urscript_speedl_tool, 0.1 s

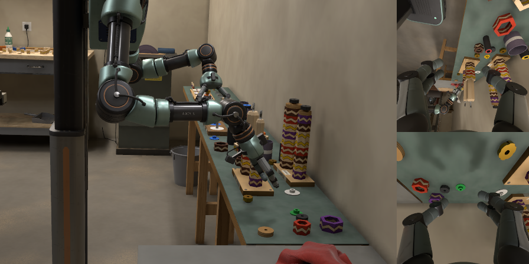R 232 487 1440, 55 83 9, -18 1 98, 55, tips 0 -36 145, 12 36 147, -12 36 146. L 81 399 2003, 15 82 -56, 97 0 26, 72, tips 0 45 145, 12 -44 147, -12 -44 147. Base. Camera 594, 1 24 97, 100 -5 0

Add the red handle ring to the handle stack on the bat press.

speedl(in_tool([-0.036, -0.218, 0.099, 0.40, -0.04, 0.50]), a=5) # right
rq_move(143) # right
set_thumb([0.000, 0.000, 0.000]) # right
set_index([0.000, 0.000, 0.000]) # right
set_middle([0.000, 0.000, 0.000]) # right
speedl(in_tool([0.000, 0.000, 0.000, 0.00, 0.00, 0.00]), a=5) # left
rq_move(107) # left
set_thumb([0.000, 0.000, 0.000]) # left
set_index([0.000, 0.000, 0.000]) # left
set_middle([0.000, 0.000, 0.000]) # left
set_base([0.000, 0.000, 0.00])
